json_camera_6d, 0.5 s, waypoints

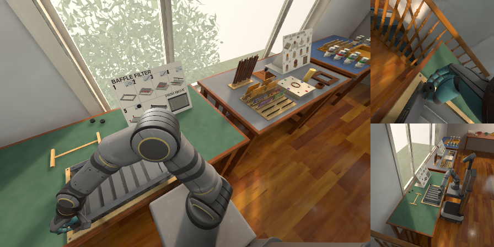R -389 354 487, 0 64 76, -89 35 -29, 19, tips 11 23 104, 20 55 105, 5 55 104. Base. Camera 650, 0 -65 -76
{"arm": {"position": [-0.389, 0.354, 0.487], "rotation": [0.456, 0.679, -0.575, -0.890, 0.352, -0.291], "gripper": 0.019, "thumb": [0.011, 0.023, 0.104], "index": [0.020, 0.055, 0.105], "middle": [0.005, 0.055, 0.104]}, "base": [0.000, 0.000, 0.000]}

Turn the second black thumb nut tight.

{"arm": {"position": [-0.390, 0.355, 0.485], "rotation": [0.115, 0.760, -0.640, -0.993, 0.090, -0.071], "gripper": 0.002, "thumb": [0.018, 0.057, 0.088], "index": [0.018, 0.036, 0.099], "middle": [0.004, 0.039, 0.098]}, "base": [0.000, 0.000, 0.000]}
